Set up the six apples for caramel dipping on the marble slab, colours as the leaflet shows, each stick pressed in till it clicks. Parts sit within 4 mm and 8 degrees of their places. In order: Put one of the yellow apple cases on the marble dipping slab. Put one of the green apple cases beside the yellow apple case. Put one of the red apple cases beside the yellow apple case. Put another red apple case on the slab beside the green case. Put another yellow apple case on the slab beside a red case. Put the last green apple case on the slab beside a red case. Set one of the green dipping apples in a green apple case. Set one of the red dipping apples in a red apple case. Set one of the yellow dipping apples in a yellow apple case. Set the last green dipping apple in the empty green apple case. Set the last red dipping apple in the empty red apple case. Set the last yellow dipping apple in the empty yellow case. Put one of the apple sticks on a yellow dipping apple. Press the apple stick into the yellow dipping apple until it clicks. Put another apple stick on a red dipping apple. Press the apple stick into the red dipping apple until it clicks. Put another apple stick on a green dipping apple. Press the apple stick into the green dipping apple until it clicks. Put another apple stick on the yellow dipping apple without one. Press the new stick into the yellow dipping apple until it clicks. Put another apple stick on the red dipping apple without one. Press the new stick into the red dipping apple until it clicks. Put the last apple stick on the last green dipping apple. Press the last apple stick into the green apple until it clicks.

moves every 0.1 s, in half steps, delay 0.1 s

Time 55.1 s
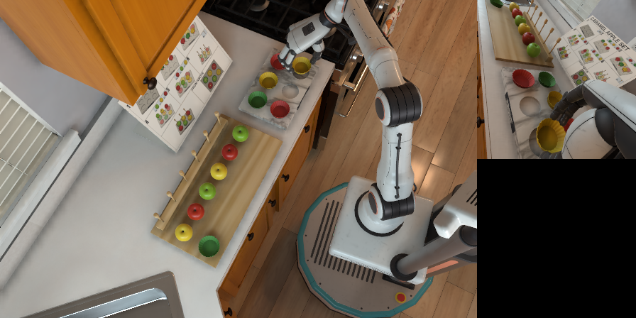C569 R529848470497600499403497474061t521525676i533607678m509607677r486560580l469560572e582767384

hold
hold
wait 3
R500498496
hold
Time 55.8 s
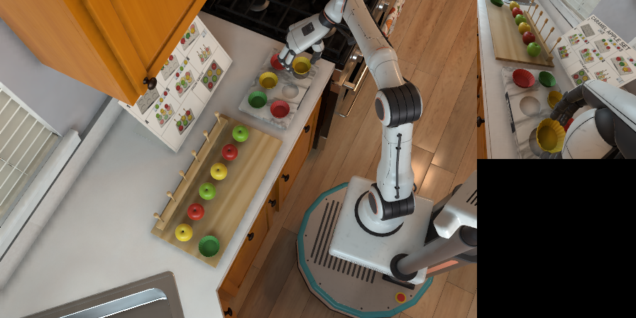C569 R529848470498600499403498474061t521525676i533607678m509607677r486560580l469560572e582767384

R499498497
hold
hold
R503520499
R504538500
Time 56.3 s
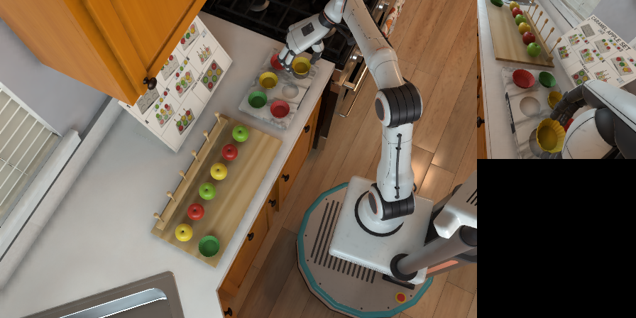C569 R529849470498600499403498474061t521525676i533607678m509607677r486560580l469560572e582767384

R504538500
R501524498
R499510497
hold
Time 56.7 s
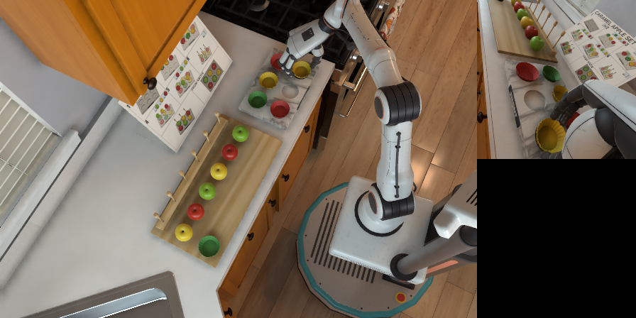C569 R529856470498600499403498474061t521525676i533607678m509607677r486560580l469560572e582768385

hold
R501500498t500507499i500496499m500497500
R501502498t500502500i500499500m500499500
Rt500499500i500501500m500501500
Rt500499500i500501500m500501500
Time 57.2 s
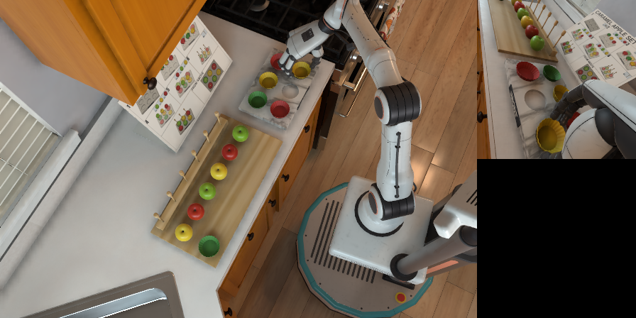C569 R529856470498600499403498474062t521524676i534607678m509607678r486560580l469560572e582768385

Rt500498500i500502500m500502500
Rt500497500i500502500m500502500
Rt500494500i500506500m500506500r500499502l500499502
R501498498t500492500i500506500m500506500r500496504
R501484498t500492500r500498508l501497507
R500464496m500502500r500499506l501499504
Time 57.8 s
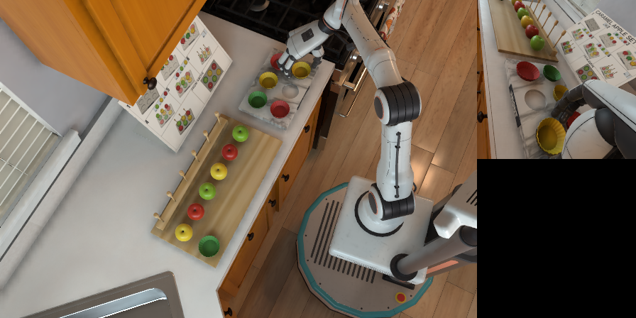C569 R529855470498600499403498474078t521516676i534615678m509615678r486557584l469558575e582768385

R498434492t501500500r500500504l501498507
R492416482t500502500r500500503l501499506
R474434452r500500503
R458464421500502500500t500502500r500500503
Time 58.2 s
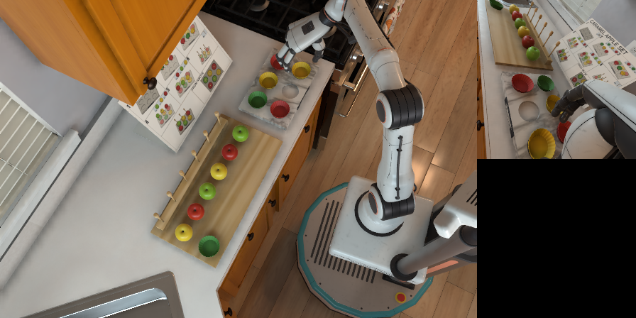C569 R527841466498600500403498475079t521516676i534616678m509616678r486557590l469556583e583765379

R449486405r500500503l501500501
R450494403500502500500r500500503
R448498402
R450498403497502501500
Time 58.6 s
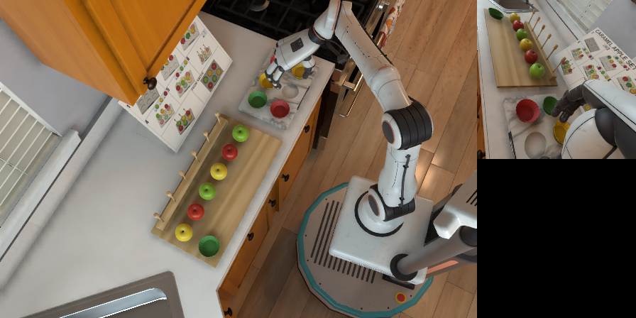C569 R516839445499600500403499476078t521517676i534616678m509616678r486557593l470556584e584759362

R450498403
R450498403499502502500
R449498405
R450498403
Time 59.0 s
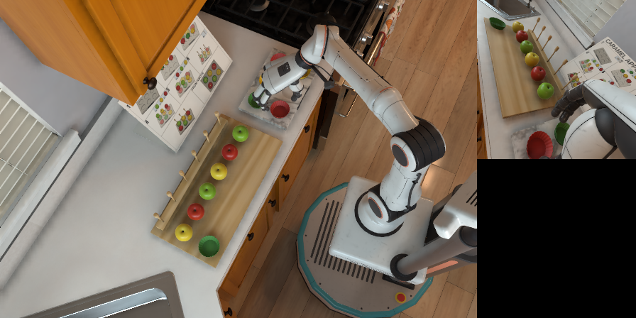C569 R505839424499600500403499478078t521517676i534616678m509616678r486557594l470556584e588757348

R451500406499502502500
R449498405
R450498403
R451498406498502504500
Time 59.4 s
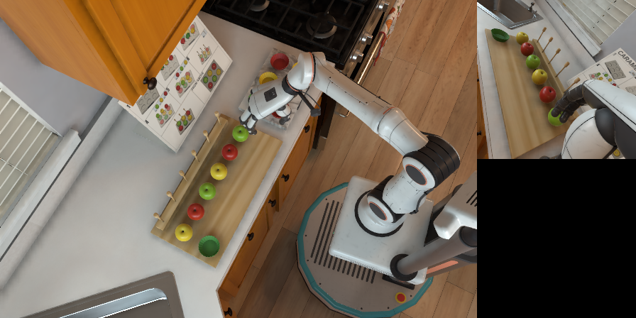C569 R494839403499600500402499479078t521517676i534616678m509616678r486557594l470556584e594757339

R450498407
R449498405
R449498405499502502500
R451498406
